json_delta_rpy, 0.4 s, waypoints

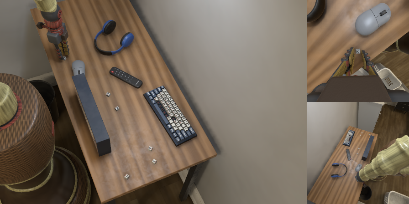R 231 436 40, 1 0 -100, -42 -91 0, 24. Base. Camera 456 -691 1401, 11 51 -85, 99 -13 5

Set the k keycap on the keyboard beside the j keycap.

{"arm": {"position": {"x": 0.3, "y": -0.1, "z": -11.2}, "rotation": {"roll": 0.1, "pitch": 0.1, "yaw": 0.0}}, "base": {"forward": 0.1, "left": 0.2, "turn_left": 0.0}}
